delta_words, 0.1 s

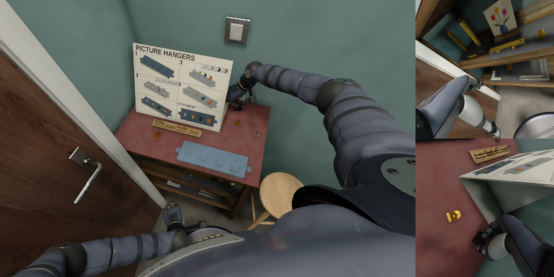R 152 649 605, 38 91 20, -93 36 11, 5, tips 15 32 125, 16 61 126, 6 44 75, -10 40 66, -21 39 60. L -130 894 138, 0 100 0, 37 0 -93, 96, tips 15 12 123, 21 -106 124, 4 -106 125, -13 -107 122, -28 -104 102. Base. Head -21 57. Camera 1535, 0 84 54, 100 0 0

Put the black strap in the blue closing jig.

R right 0 close 2t500503500i500498500m500500500l500500500 L right 0 B500500500 E500500
